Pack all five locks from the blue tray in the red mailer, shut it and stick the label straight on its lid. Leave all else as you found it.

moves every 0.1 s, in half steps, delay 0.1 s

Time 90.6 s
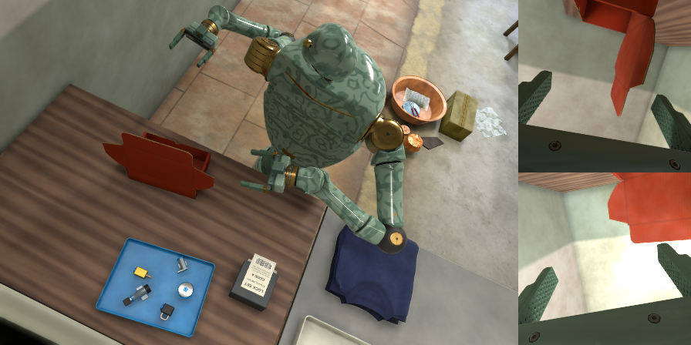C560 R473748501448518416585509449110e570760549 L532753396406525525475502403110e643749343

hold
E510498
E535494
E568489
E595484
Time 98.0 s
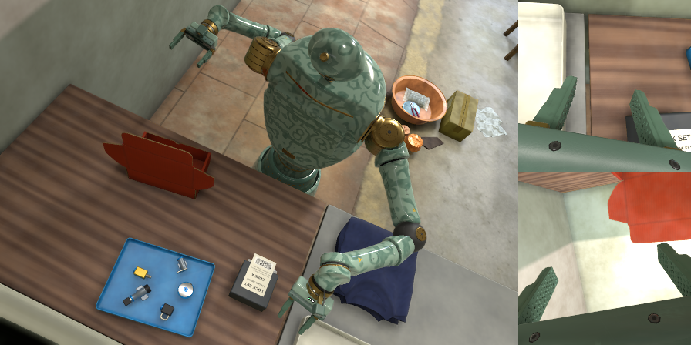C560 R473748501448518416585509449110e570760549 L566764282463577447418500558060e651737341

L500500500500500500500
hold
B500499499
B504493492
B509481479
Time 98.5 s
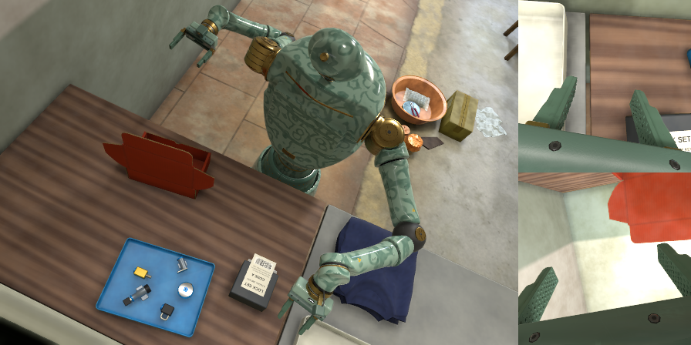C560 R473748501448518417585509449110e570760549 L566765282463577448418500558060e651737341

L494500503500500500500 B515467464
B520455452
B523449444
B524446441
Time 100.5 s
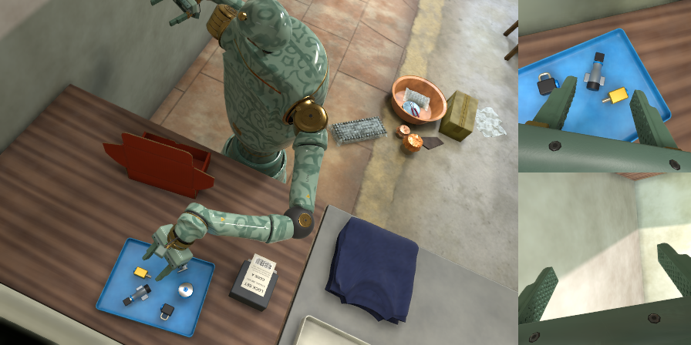C560 R446748552426516435566506426110e553761569 L469765316449577461439500580060e567737346

R480488463473486498500e470514515
R478486455467482497500e462518517
R473480447461478496500e454522519
R472476442456476493500e445524519
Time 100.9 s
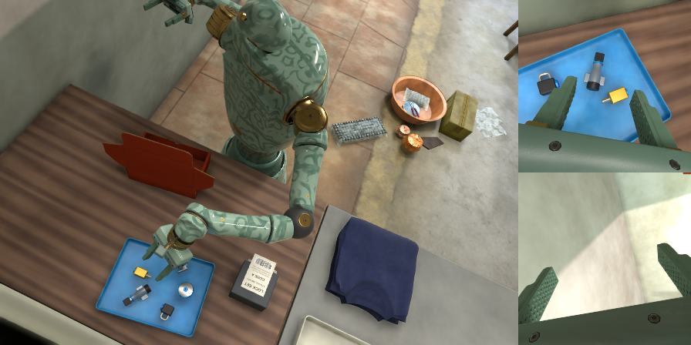C560 R441745543434502425575490434110e547764572 L469765316449577461439500580060e567737346

R470472436453472489500e436526518
R471468427450466482500e426526519
R471464423448462479500e419522520
R472464421448458474500e413520519
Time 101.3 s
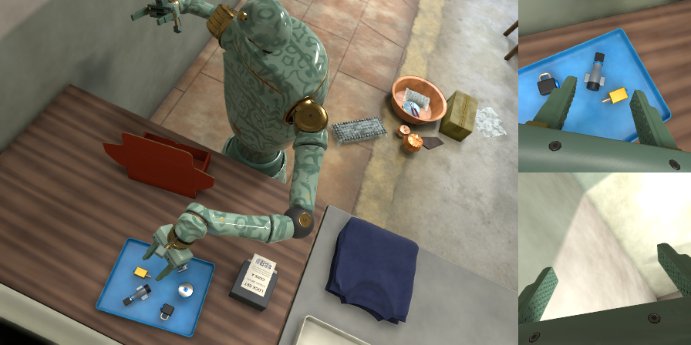C560 R434739528451479415584463461110e533769576 L469765316449577461439500580060e567737346

R474464418449454468500e405514516
R473464412453450461500e398510512
R473466408458448452500e393500509
R475472404465448449500e393494505
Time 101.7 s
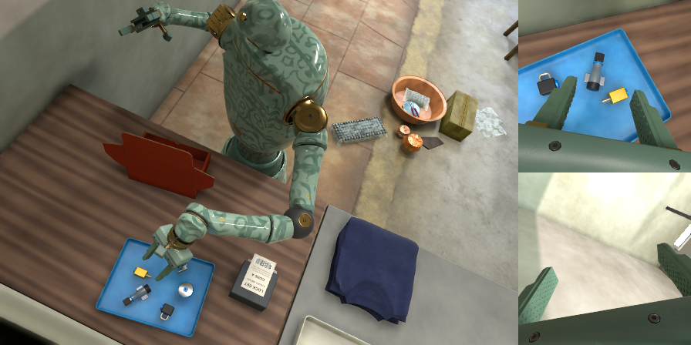C560 R428731510473456414576436509110e513772580 L469765316449577461439500580060e567737346

R479482402471452451500e399496494
R482488399478460455500
R488490393486464457500
R496496389493464457500
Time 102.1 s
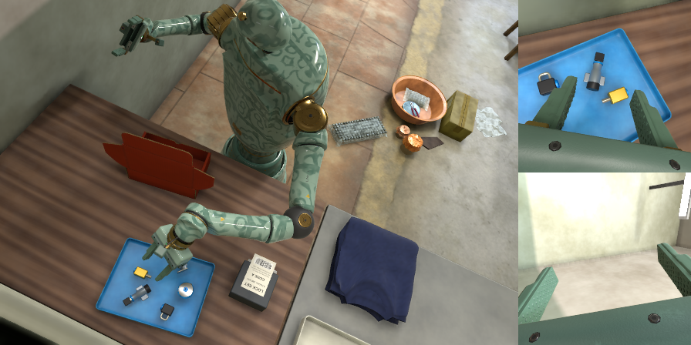C560 R424727489485446417541420544110e491772578 L468765316449577461439500580060e567737346

R501502387498466455500e414488473
R506506387503470455500e419486469
R513508387508474458500
R520512387515478462500
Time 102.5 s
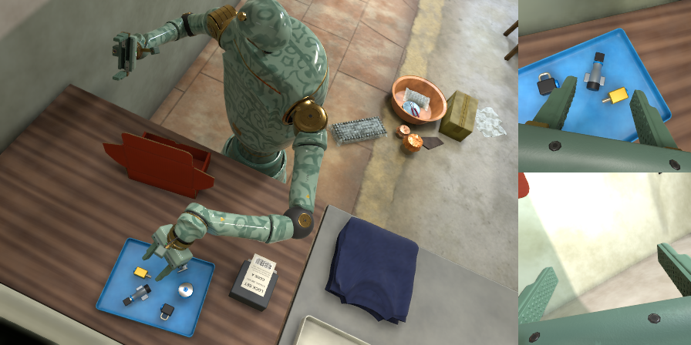C560 R423728468488448415507414551110e473771571 L468765316449577461439500580060e567737346

R525520390521480464500
R530530397526482464500
R533540408531484467500
R533550420536488470500
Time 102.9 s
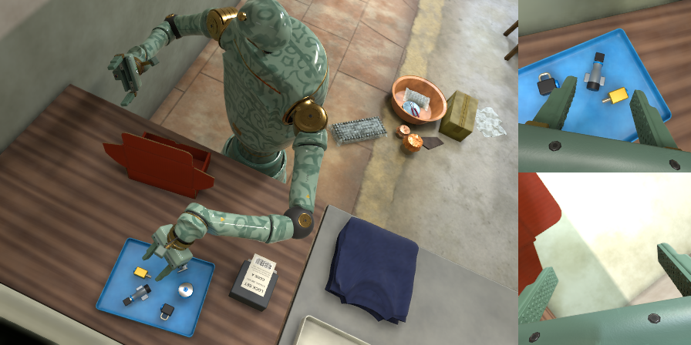C560 R429733441490466407473411536110e458768561 L468765316449577461439500580060e567737346

R519558432539494465500
R490556446537506448500e453464466
R467548458534516430500e466482459
R466546466532520421500e473492454
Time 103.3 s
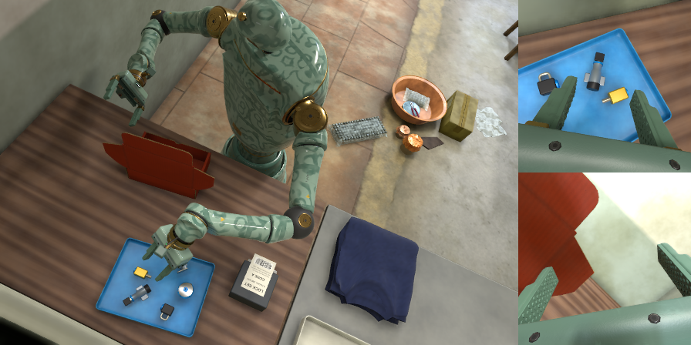C560 R429745428483495402443419514110e447760554 L469765316449577461439500580060e567737346

R480546475530520425500e476494454
R495548481531520430500
R508548486535520437500
R517544494535516444500
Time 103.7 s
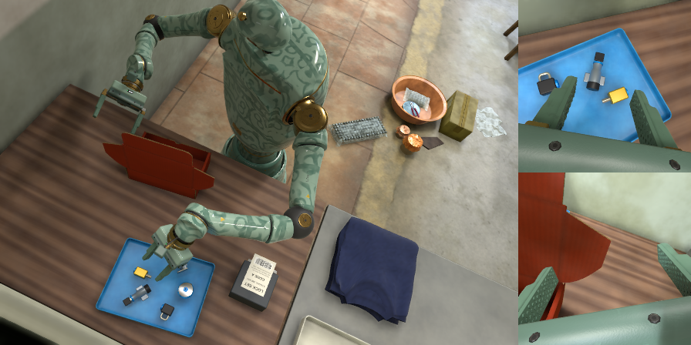C560 R426755423475528407410457511110e441759545 L468765316449577461439500580060e567737346

R525540501535514451500
R530536508537514457500e481484457
R532530512536514463500e483486458
R532524516534512469500e484484460
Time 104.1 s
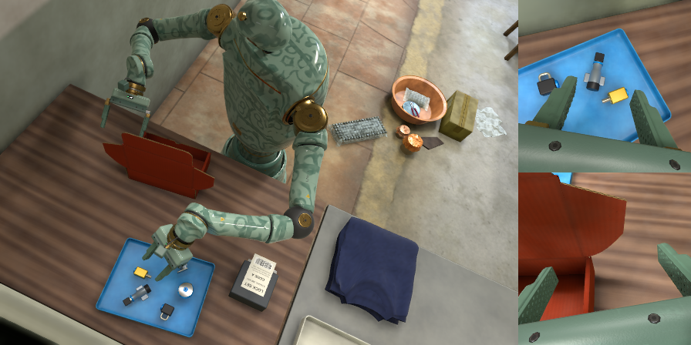C560 R431763423480558421402487515110e437756536 L468765316449577461439500580060e567737346

R530518520533510475500e486482464
R527512521532508481500e488480465
R525506521529506487500e489480468
R520504521527504490500e489482471
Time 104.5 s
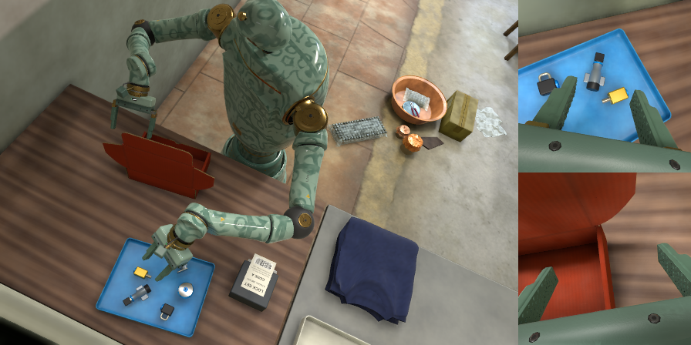C560 R437767427487577438402500521110e434752528 L469765316449577461439500580060e567737346

R517502519523504493500e491484476
R515498518519504495500e494486478
R512496516515504497500e496490484
R508496514514502499500e496488484
